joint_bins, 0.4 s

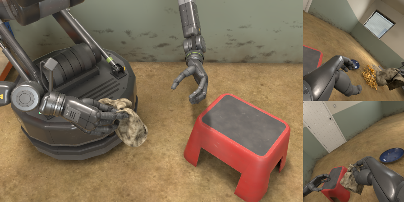R joints 29 58 -46 124 5 -14 108, 461 -96 494, 6 87 -48, 100 -8 -2, 0, tips 21 68 111, 21 83 129, 5 39 121, -12 68 122, -28 71 109. L joints 26 50 -45 89 8 29 107, 475 163 404, 8 -97 -21, -100 -9 0, 58, tips 15 -10 124, 21 -83 125, 4 -84 125, -12 -84 122, -27 -82 111. Torso joints 18. Camera 967 -396 1103, -54 46 -71, 67 74 -3

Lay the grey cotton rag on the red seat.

110 87 154 133 121 134 135 0 128 128 128 128 128 128 128 128 128 128 128 128 128 128 128 128 128 128 128 128 128 128 154 128 128 128 128 128 128 128 128 128 128 128 128 128 128 128 128
